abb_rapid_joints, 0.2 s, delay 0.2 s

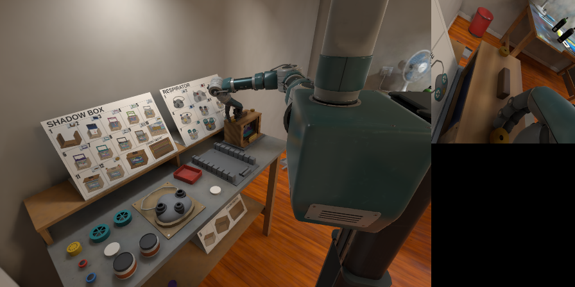R joints 95 90 -104 87 -117 106 -49, 335 -631 1006, 1 0 -100, -72 -69 -1, 23, tips 15 28 124, 24 65 125, 7 67 125, -10 41 57, -22 40 52. Torso joints 756. Base. Camera 168 385 1447, 22 -84 -50, -97 -23 -4
MoveAbsJ [94.9,89.8,-103.7,86.6,-116.9,105.7,-48.7], vmax, fine, tool0;
g_MoveTo 22.6;
Set_thumb [14.5,28.1,124.4];
Set_index [24.1,64.9,124.8];
Set_middle [6.6,66.5,125.2];
Set_ring [-9.7,41.2,56.5];
Set_little [-22.1,40.5,52.1];
Set_torso [755.6];
Set_base [0.0,0.0,0.0];

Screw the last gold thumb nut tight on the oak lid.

MoveAbsJ [99.4,106.0,-105.4,104.4,-131.7,80.1,-93.1], vmax, fine, tool0;
g_MoveTo 20.2;
Set_thumb [14.6,30.3,123.2];
Set_index [23.9,64.5,124.7];
Set_middle [6.6,66.1,124.9];
Set_ring [-9.9,41.7,56.4];
Set_little [-21.8,40.4,52.3];
Set_torso [752.3];
Set_base [0.1,-0.1,0.0];
